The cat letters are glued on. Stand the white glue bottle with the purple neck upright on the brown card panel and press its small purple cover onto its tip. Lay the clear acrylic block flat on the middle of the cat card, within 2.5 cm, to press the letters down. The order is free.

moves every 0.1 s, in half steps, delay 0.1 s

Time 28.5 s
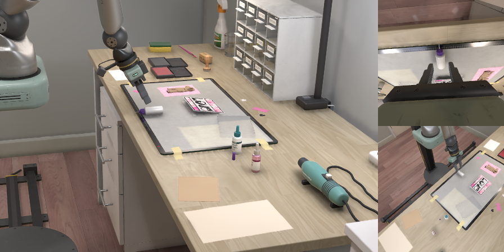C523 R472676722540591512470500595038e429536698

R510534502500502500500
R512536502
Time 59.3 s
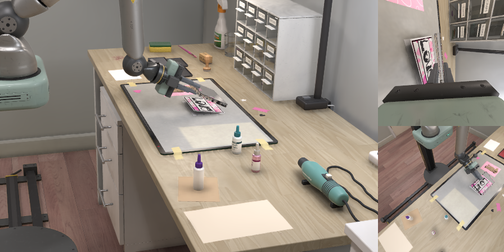C523 R513672741587543526541410512012e448557726

hold
R500504498
R500510498
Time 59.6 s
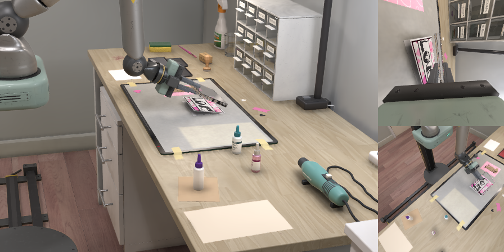C523 R513672741587543526541409512012e448558726

R500516500
R498518500
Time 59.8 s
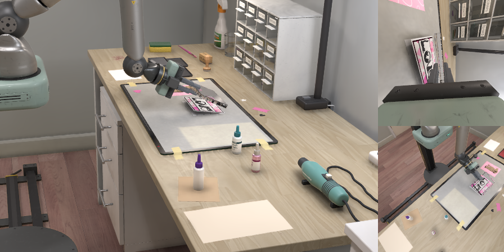C523 R513673741587542526541409512012e449559726

R498516500
R500512500
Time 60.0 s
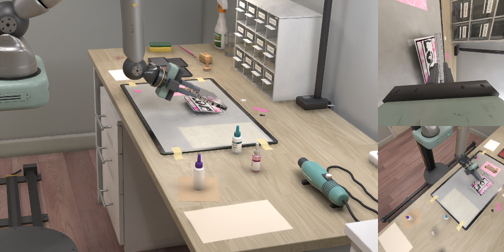C523 R513675741587542526541409512012e450560726

R500506500
R500502500
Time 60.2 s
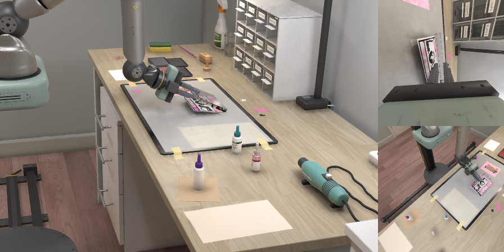C523 R513677741587542526541409512012e451562726

hold
R500502500500500500540
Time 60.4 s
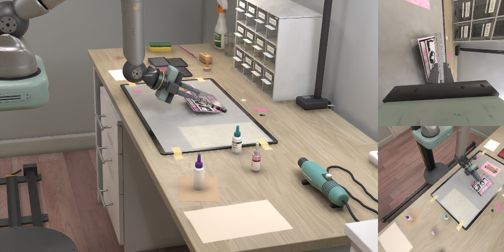C523 R513677741587542526540409512012e451562726

R500502500500500500540
R500502500500500500532
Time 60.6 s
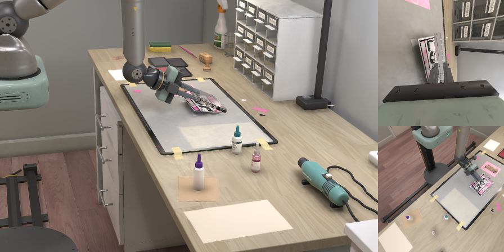C523 R513677741587542526540409512036e451563726

hold
hold
